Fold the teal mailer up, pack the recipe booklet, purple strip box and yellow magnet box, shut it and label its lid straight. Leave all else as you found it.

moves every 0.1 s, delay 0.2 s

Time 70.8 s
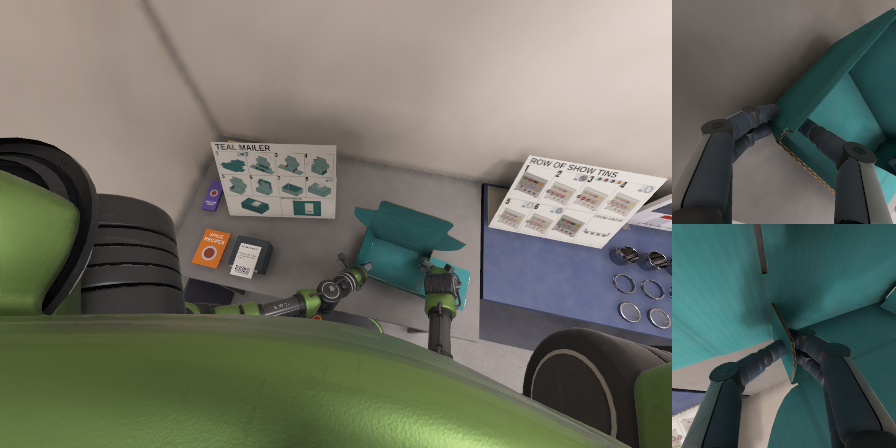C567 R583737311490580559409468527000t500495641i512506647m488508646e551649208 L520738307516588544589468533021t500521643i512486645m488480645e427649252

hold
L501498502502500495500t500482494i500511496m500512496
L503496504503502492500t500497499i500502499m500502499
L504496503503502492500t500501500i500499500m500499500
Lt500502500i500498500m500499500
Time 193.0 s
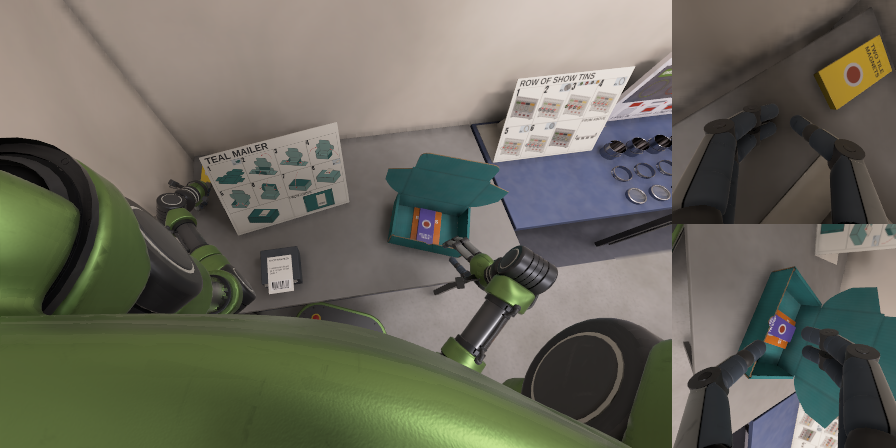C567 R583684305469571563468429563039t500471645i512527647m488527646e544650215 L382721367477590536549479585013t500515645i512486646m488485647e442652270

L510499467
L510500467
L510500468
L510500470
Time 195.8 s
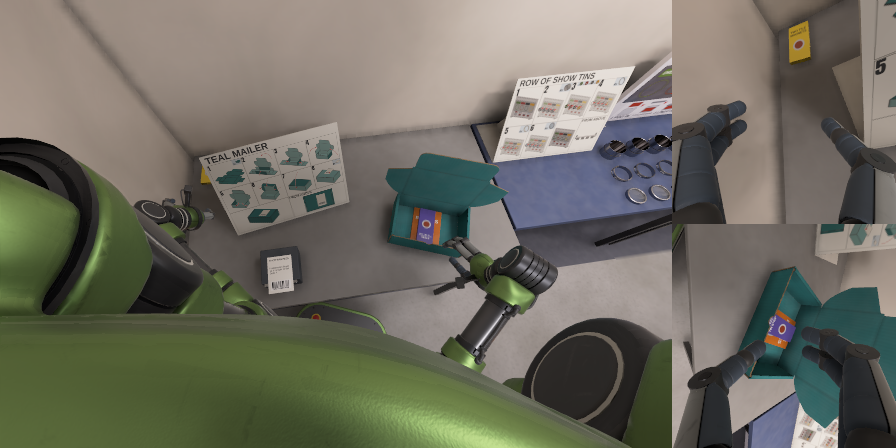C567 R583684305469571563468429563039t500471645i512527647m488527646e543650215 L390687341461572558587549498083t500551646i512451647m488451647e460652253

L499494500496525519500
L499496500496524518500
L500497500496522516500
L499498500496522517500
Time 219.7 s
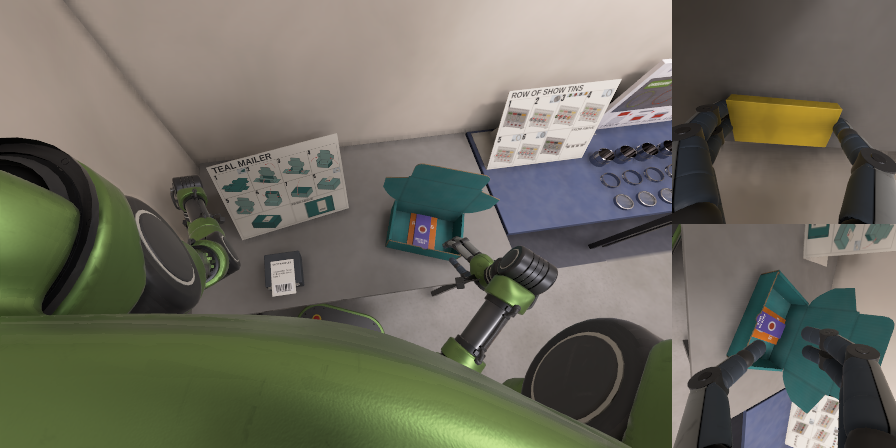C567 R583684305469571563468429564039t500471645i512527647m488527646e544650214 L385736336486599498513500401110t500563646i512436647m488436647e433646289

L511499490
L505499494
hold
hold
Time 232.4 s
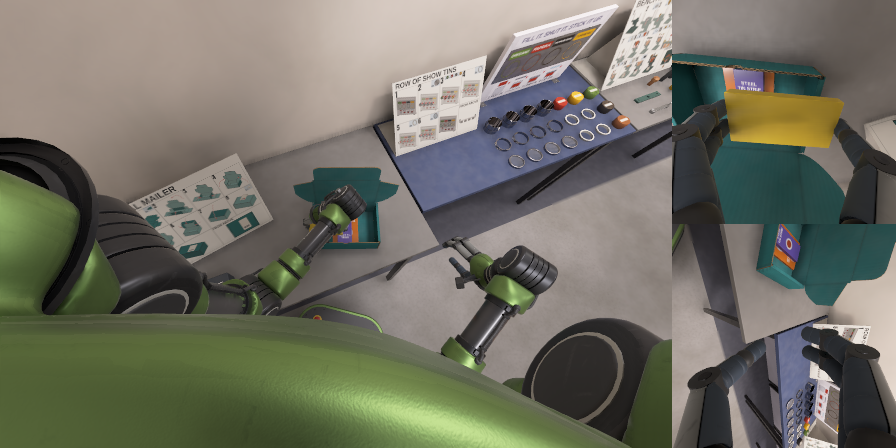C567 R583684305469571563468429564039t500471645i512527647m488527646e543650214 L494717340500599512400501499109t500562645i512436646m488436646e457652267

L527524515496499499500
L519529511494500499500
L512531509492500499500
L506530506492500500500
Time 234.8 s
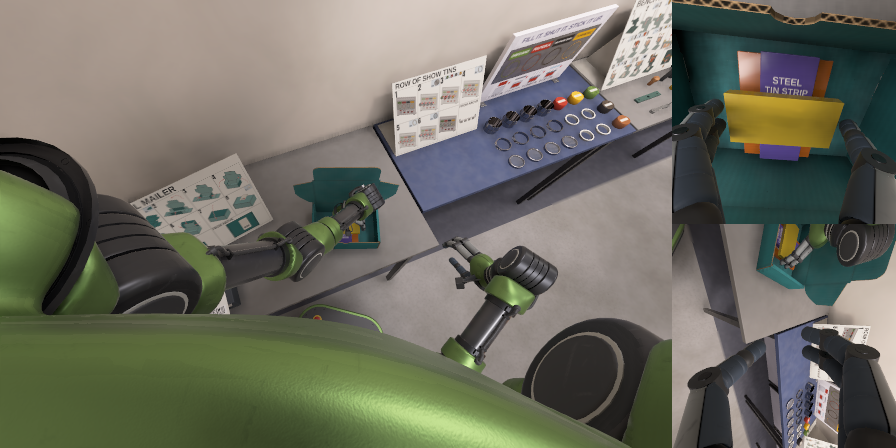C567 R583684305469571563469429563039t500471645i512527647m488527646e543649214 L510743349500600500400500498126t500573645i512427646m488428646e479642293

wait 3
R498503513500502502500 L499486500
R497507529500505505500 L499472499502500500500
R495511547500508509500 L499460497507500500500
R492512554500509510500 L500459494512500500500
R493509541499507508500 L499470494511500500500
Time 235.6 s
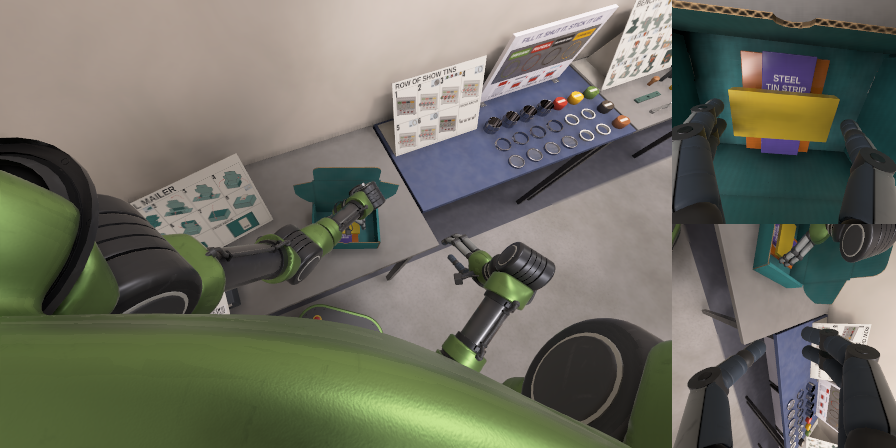C567 R583685309468570564472429564039t500471645i512527647m488527646e546650216 L510738350500600501400500498126t500573645i512428647m488428646e477644291

R496504521
hold
R499499500
L500499500
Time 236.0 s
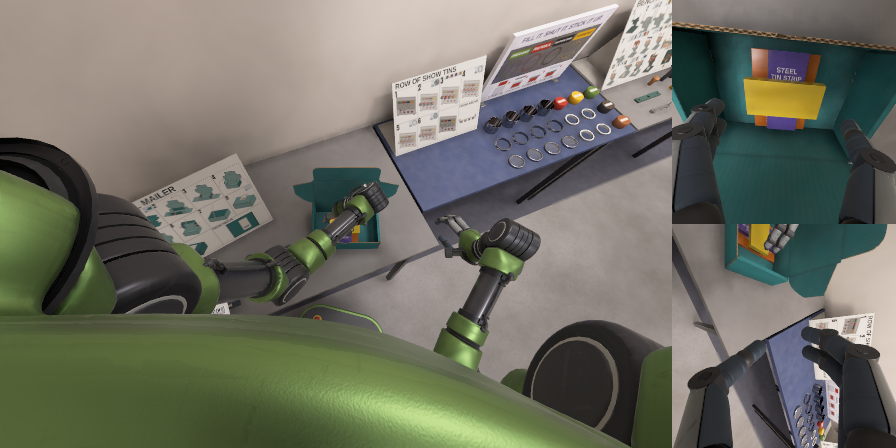C567 R580688324467568566484427567039t500471645i512527647m488527646e553652225 L509728348500599512400500499126t500573645i512428647m488428646e470648281

R498500504t500504500i500497500m500497500 L499498499501499499500t500495501i500504500m500505501
R492504524499504504500i500497499m500498500 L496490496507498498500t500487501i500512500m500513501
R485507547497508509500t500513496i500489497m500491498 L492482492513495496500m500513500
R478508558496510511500t500502500i500497500m500499500 L487481490516493494500t500489500i500511500m500511500
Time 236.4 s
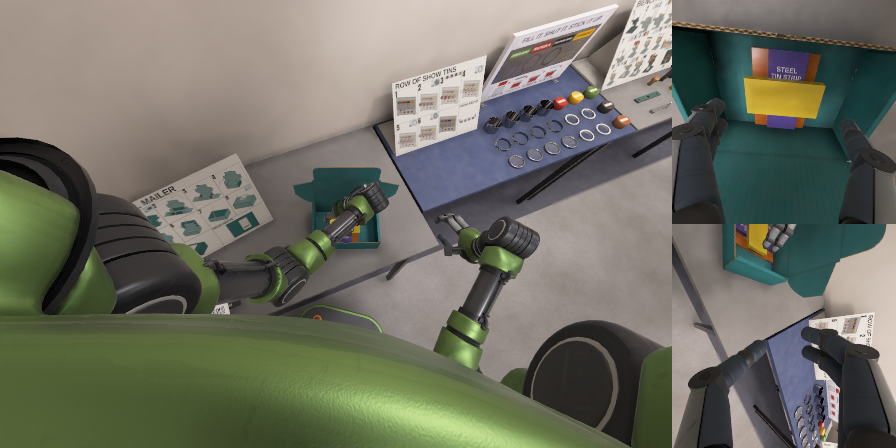C567 R580689326467568566485427567036t500473645i512526647m488526646e554652226 L510727349500599514400500498124t500571646i512430647m488430647e470649281

R476506555495510510500t500510497i500492498m500492498 L484485489515491491500t500490499i500511499m500510499
R478504543495508508500t500495502i500504501m500502501 L478487487516488488500t500490500i500511500m500511500
R482501531496506506500 L471484483518485485500t500490500i500511500m500511500
R483500526496505506500 L462474475521481481500t500489500i500512500m500512500
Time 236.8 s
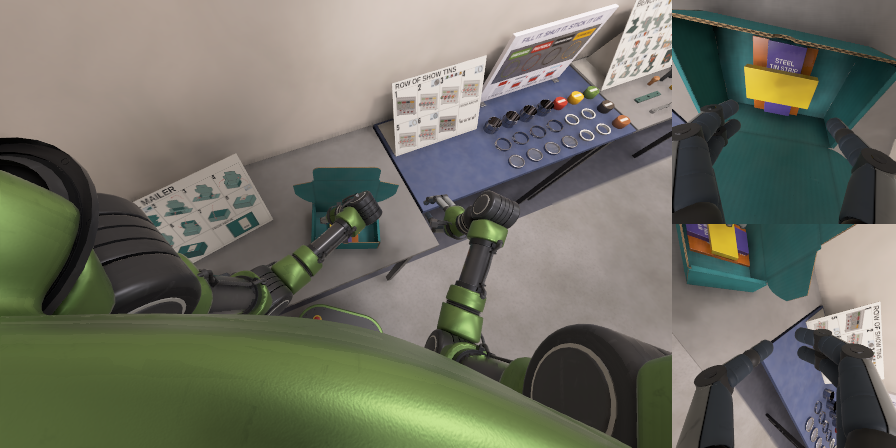C567 R573691344467567566501430571022t500481643i512519645m488521645e560653238 L505721346506595531401509490093t500556646i512445647m488445647e461652271

R480500527496505506500i500502501m500502501 L455465470522478478500t500489500i500512500m500512500
R472500534494506507500 L453462467519478479500t500489500i500512500m500512500
R465499540492508508500 L456466469514480481500t500489500i500512500m500512500
R464498539491508507500 L464478476507483485500t500488500i500512500m500512500
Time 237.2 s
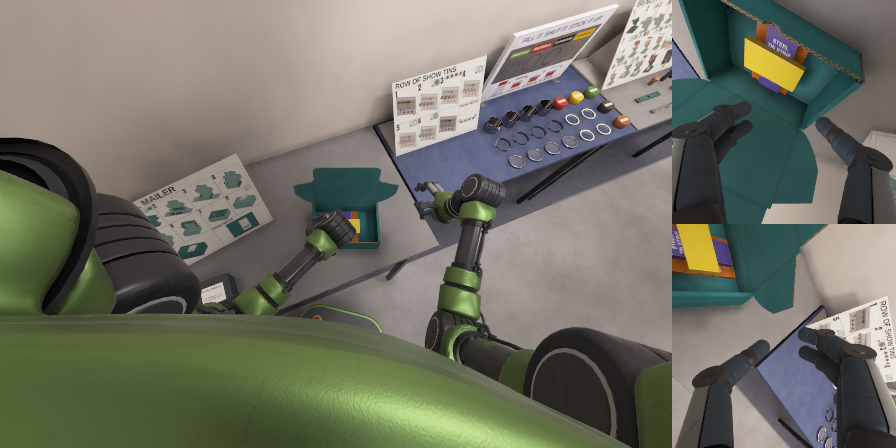C567 R567692355466568565511435575031t500475645i512524646m488524646e563652248 L493711338516581556411536473067t500543646i512459647m488459647e443652252

R468498533492507506500 L472491485501486489500t500488500i500512500m500512500
R479499520494504504500 L480500497496488491500t500497499i500502500m500502500
L484503507494488491500t500492498i500506499m500506499
L484497522494483486500t500498500i500501500m500501500
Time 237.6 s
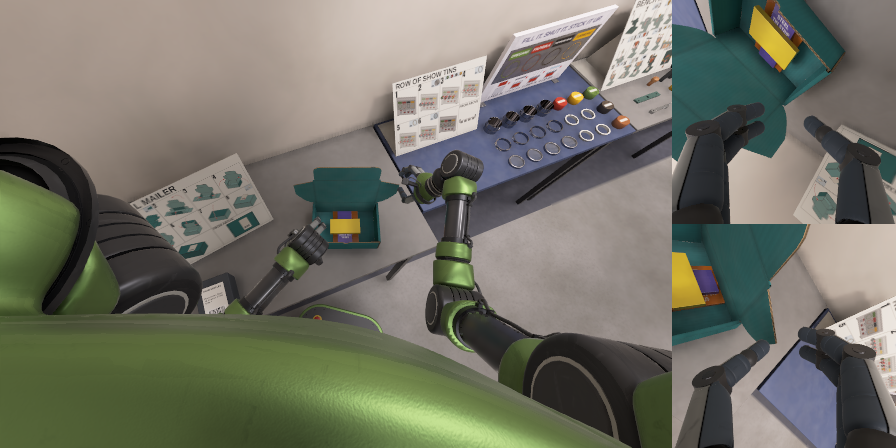C567 R555692368466572561523444579032t500475645i512524647m488524647e564648262 L481704331517574565425553460040t500530646i512472647m488473647e431647235

R500498498 L482487536495477480500t500492499i500506499m500506499
L477473547498471476500t500499500i500502500m500502500
L473464550501469474500t500496499i500504499m500504499
L471461548502470473500t500501501i500500501m500500501
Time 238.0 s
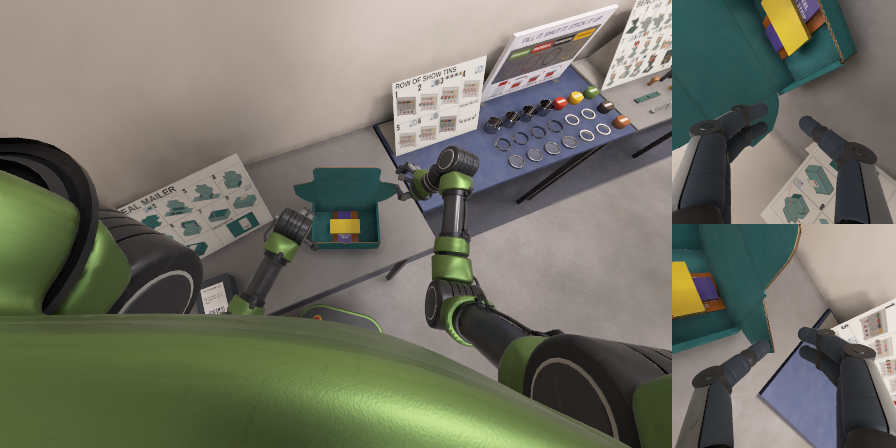C567 R553692369466573560525446580032t500475645i512524647m488524647e563647265 L474702340517575564448562441032t500524645i512475646m488476646e438648234

L473464543502472474500
L479473534500478477500
L486484525498484481500t500501500
L494494520496490483500
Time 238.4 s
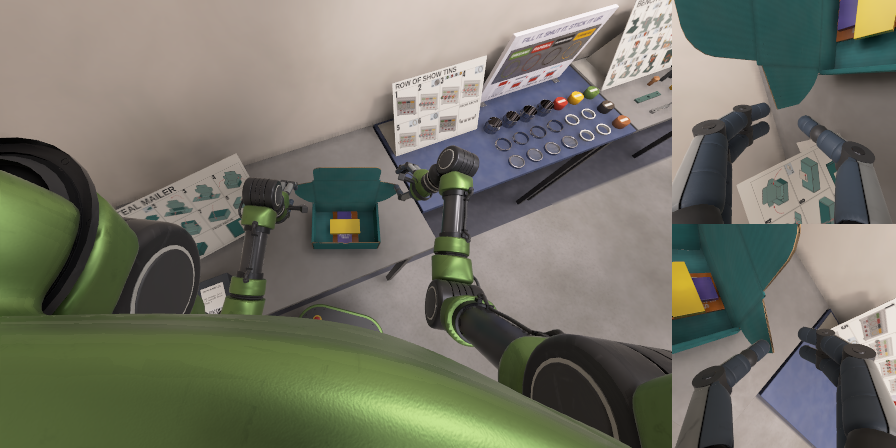C567 R553692369466573560525446580032t500475645i512524647m488524647e563647265 L465690356515569571494572431031t500524646i512476647m488477647e449651242

L501502518493493484500
L509509518489497482500
L513514518487499481500
L511511512490500486500
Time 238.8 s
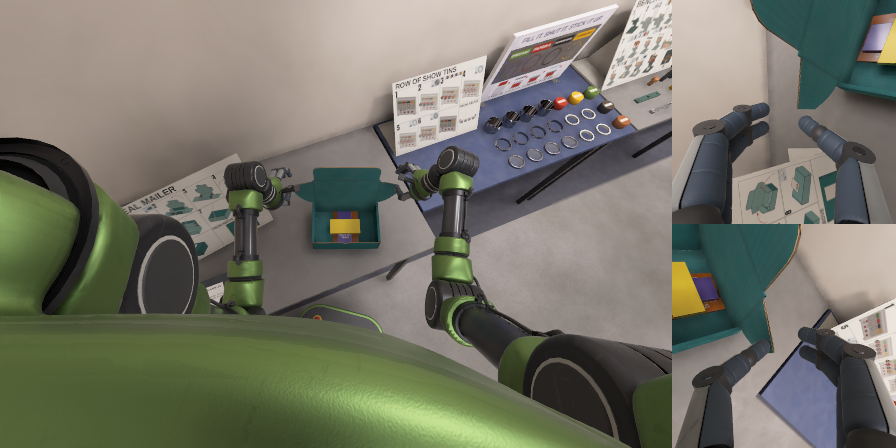C567 R553692369466573560525446580032t500475645i512524647m488524647e563648265 L463688364521569569518567428032t500525645i512476647m488476647e452652252

hold
L502501500498501498500
hold
hold
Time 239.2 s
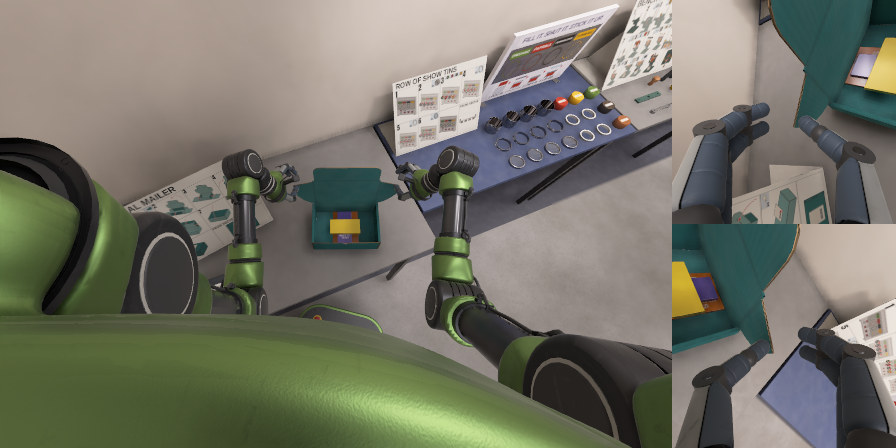C568 R554692369466573560525446580032t500475645i512524647m488524647e564647264 L467692367532572561528555421032t500525645i512476647m488476647e451653261

hold
hold
R501500500
hold
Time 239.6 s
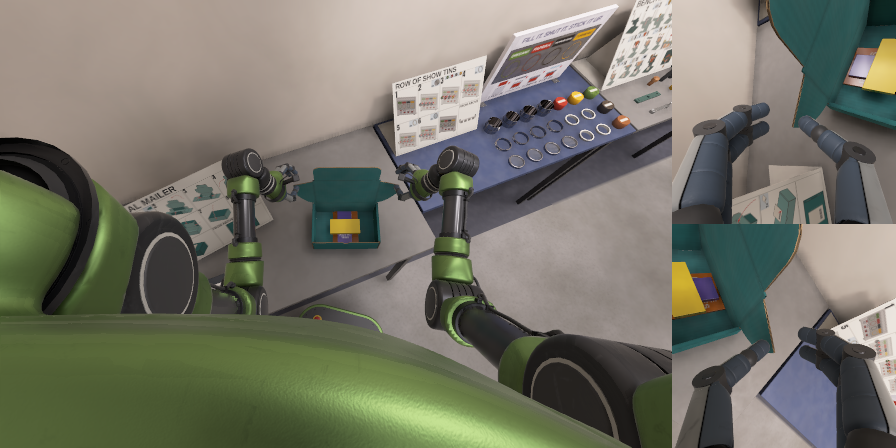C567 R553692369466573560525446580032t500475645i512524647m488524647e563648265 L467692368532573561527554421032t500525645i512476647m488476647e451653263

hold
L500499499
hold
hold
hold
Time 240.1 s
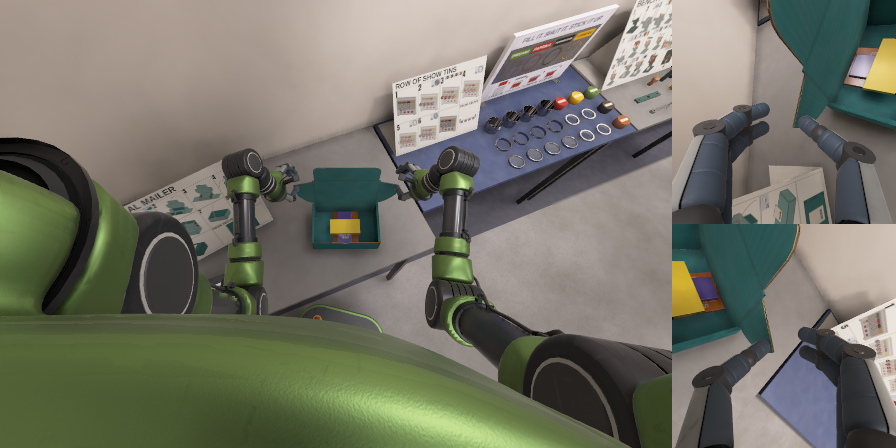C567 R554692369466573560525446580032t500475645i512524647m488524647e564647265 L467692368532573561527555421032t500525645i512476647m488476647e451653262

R496507499 L504508500
R492515499 L507515500
R490521498 L510520499499500500500
R490521498 L510520499
R491520498500501500500 L509520499
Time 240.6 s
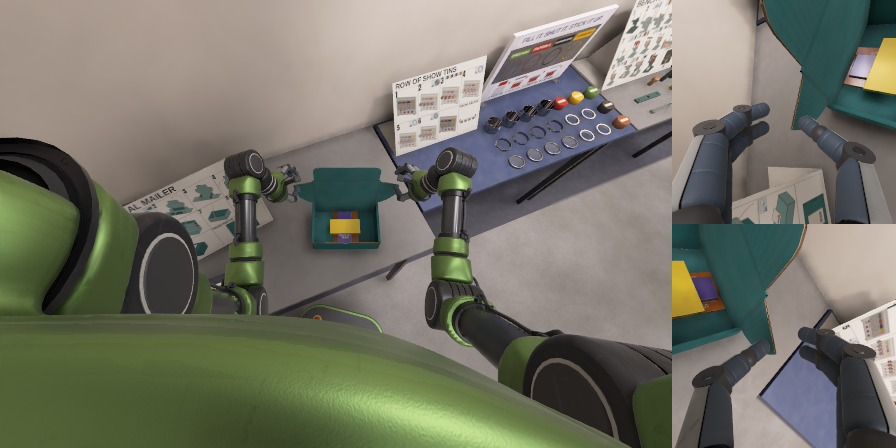C567 R553694369466573560525446580032t500475645i512524647m488524647e563648264 L468694368532573561527554421032t500525645i512476647m488476647e451653262

R491518498 L509518499
R494512498 L506513498
hold
R499501498
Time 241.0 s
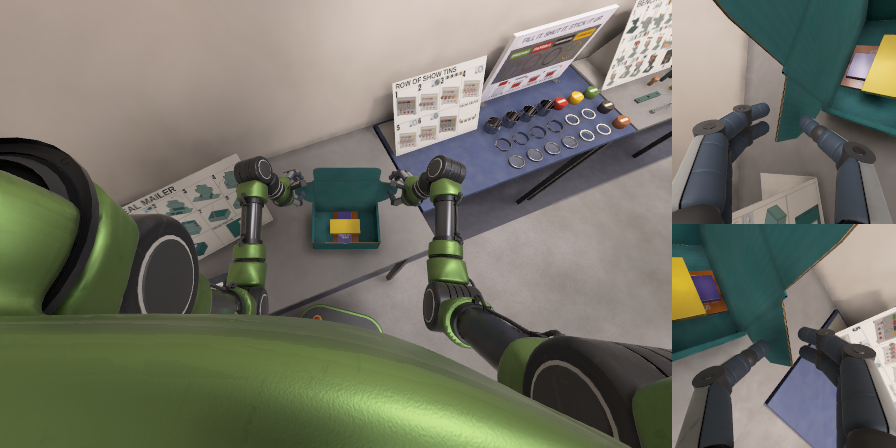C567 R549702369466573560525446580032t500475645i512524647m488524647e562648264 L471701368532573560527554420032t500525645i512476647m488476647e451653262

hold
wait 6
Rt500504500i500495500m500495500 Lt500495500i500506499m500506499
hold
Rt500504500i500495500m500495500 Lt500495500i500506500m500506500
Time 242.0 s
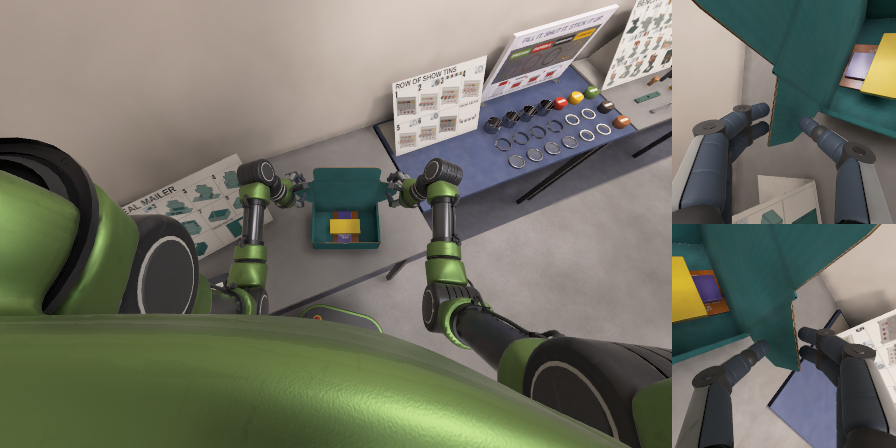C567 R548703369466573560525446580032t500475645i512524647m488524647e562648263 L472703368532573560527554420032t500525645i512476647m488476647e451653262

Rt500504500i500495500m500495500 Lt500495500i500505500m500505500
Rt500504500i500495500m500495500 Lt500495500i500505500m500505500
Rt500504500i500495500m500495500 Lt500495500i500505500m500505500
Rt500504500i500495500m500495500 Lt500495500i500505500m500505500
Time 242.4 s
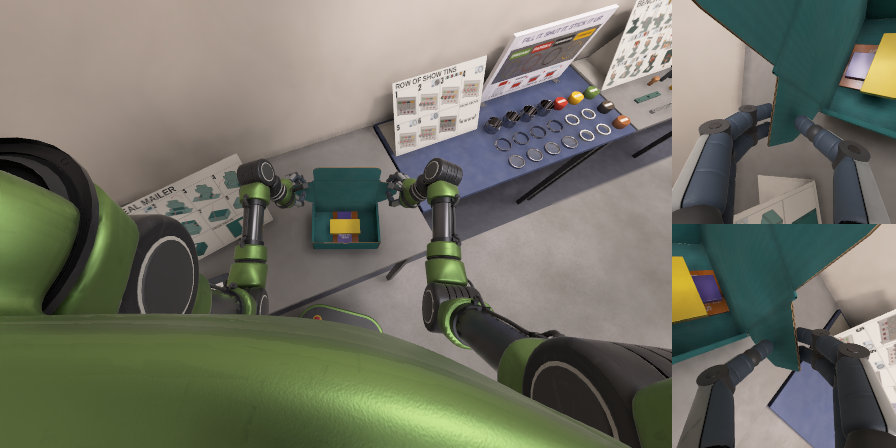C567 R548703369466573560525446580022t500480645i512518647m488519647e562648263 L472703368532573560527554420020t500519645i512482647m488483647e451653262

Rt500504500i500495500m500495500 Lt500495500i500505500m500505500
Rt500504500i500495500m500495500 Lt500495500i500505500m500505500
Rt500504500i500495500m500494500 Lt500495500i500505500m500505500
R500499498t500504500i500495500m500494500 Lt500499500i500505500m500506500
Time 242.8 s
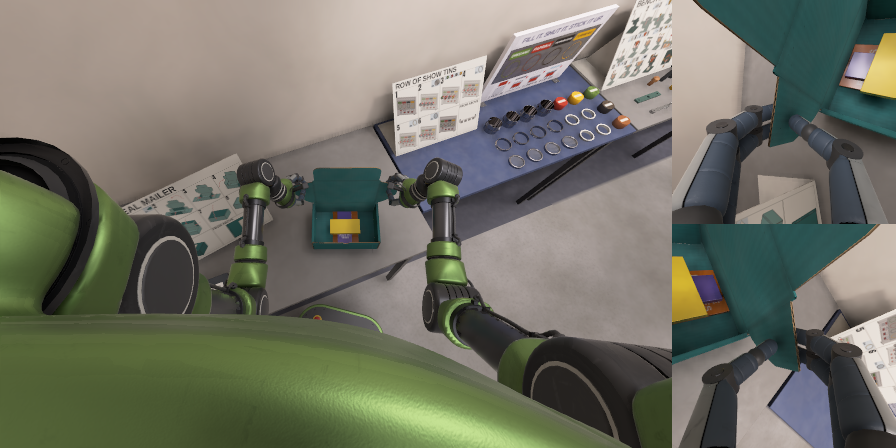C567 R548703369466573560525446580011t500485645i512513647m488513647e562648263 L472703368532573560527554420008t500513645i512488647m488488647e451653262

Rt500504501i500494500m500494500 Lt500498499i500501499m500502499
Rt500503499i500497499m500497499 Lt500491496i500507497m500507497
Rt500510495i500491496m500491496 Lt500483491i500512494m500512493
Rt500517490i500486492m500485492 Lt500479489i500516493m500516492
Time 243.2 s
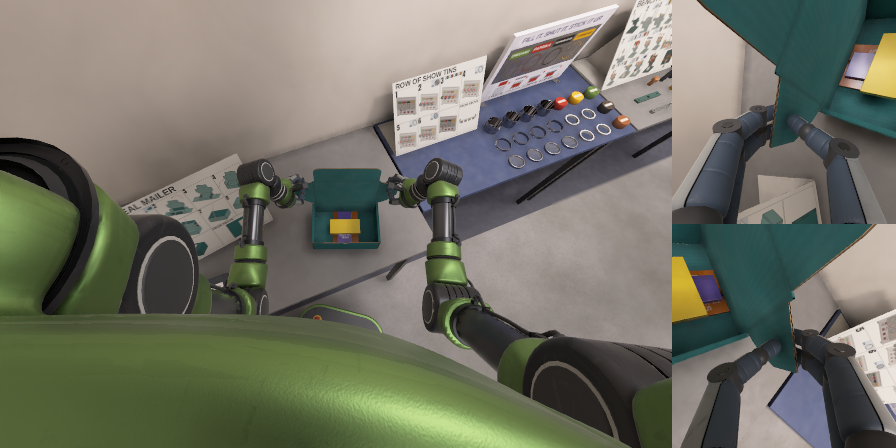C567 R548703369467573560525446580004t500488646i512509648m488508648e562648263 L472703368532573560527554420004t500512646i512491647m488491648e451653262

Rt500519489i500484491m500484491
Rt500519490i500484492m500484492 Li500515493
R500499499500500500500t500518491
hold
